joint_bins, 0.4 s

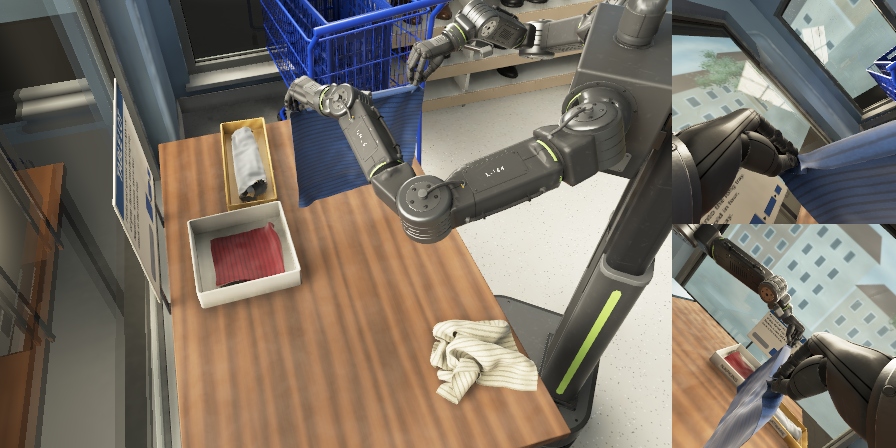R joints 40 41 -38 131 52 -56 14, 466 -33 1167, 31 39 -87, 52 69 50, 0, tips 12 31 105, 16 40 105, 3 41 107, -10 38 103, -23 40 92. L joints 68 46 -67 95 32 -36 46, 682 151 1166, 54 -20 -82, -77 28 -57, 0, tips 13 -31 105, 21 -38 104, 5 -39 106, -11 -38 103, -24 -40 92. Torso joints 842. Base. Camera 133 1060 1906, 31 -60 -74, -90 -43 -3

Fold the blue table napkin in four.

124 135 130 121 137 138 117 1 128 128 128 128 128 128 128 128 128 128 128 128 128 128 128 118 114 141 117 125 125 117 0 128 128 128 128 128 128 128 128 128 128 128 128 128 128 128 127 128 128 128
